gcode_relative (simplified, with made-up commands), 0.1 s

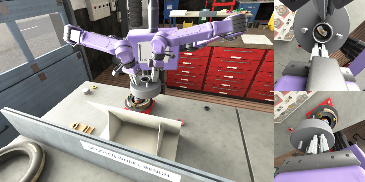R 358 -101 246, -23 17 -96, -60 -80 0, 11. L 329 0 245, 3 -14 -99, -97 -24 0, 11. Base. Camera 1030 -16 672, -80 -10 -59, -8 99 -7

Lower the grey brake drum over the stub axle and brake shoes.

T1 G91 G1 X-5.2 Y-9.8 Z-1.1 A0.1 B0.0 C2.9 S0.0
T2 G91 G1 X-10.8 Y-11.8 Z-1.6 A0.2 B0.0 C2.9 S0.0
